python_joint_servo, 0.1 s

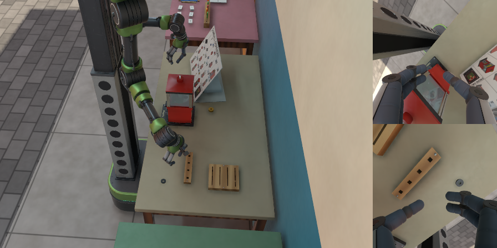R joints 57 -16 94 36 -92 69, 260 -384 104, -2 -2 -100, -62 -78 3, 37, tips 0 -27 129, 12 27 131, -12 27 131. L joints -11 -40 137 -13 -85 -131, 197 181 268, -29 -25 -92, 72 58 -39, 32, tips 0 25 145, 12 -24 146, -12 -24 147. Torso joints 827. Base. Camera 405 -1455 1538, -6 67 -74, 100 9 0
right.servo_j([0.988, -0.286, 1.644, 0.630, -1.600, 1.197])
right.gripper.move(0.037)
right.move_thumb(0.000, -0.027, 0.129)
right.move_index(0.012, 0.027, 0.131)
right.move_middle(-0.012, 0.027, 0.131)
left.servo_j([-0.184, -0.693, 2.389, -0.221, -1.490, -2.279])
left.gripper.move(0.032)
left.move_thumb(0.000, 0.025, 0.145)
left.move_index(0.012, -0.024, 0.146)
left.move_middle(-0.012, -0.024, 0.147)
torso.move(0.827)
base.move(0.000, 0.000, 0.000)

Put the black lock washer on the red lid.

right.servo_j([1.219, -0.220, 1.471, 0.607, -1.584, 1.044])
right.move_thumb(0.000, -0.028, 0.130)
left.servo_j([-0.186, -0.692, 2.389, -0.222, -1.491, -2.278])
left.move_thumb(0.000, 0.024, 0.145)
left.move_index(0.012, -0.024, 0.147)
